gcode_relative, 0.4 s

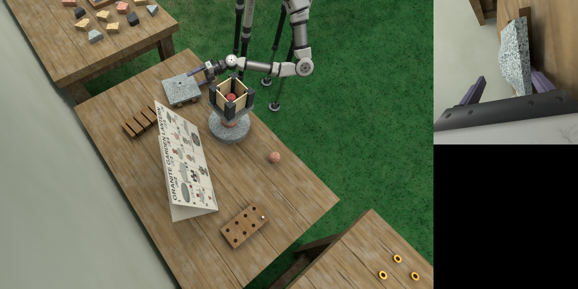R 453 -497 67, 26 -94 -20, -6 19 -98, 90. Base. Camera 1342 -465 1042, -46 5 -89, 11 99 0

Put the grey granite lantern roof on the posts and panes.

G91 G1 X0.6 Y-0.2 Z-0.4 A-0.2 B0.1 C0.0 S28.5
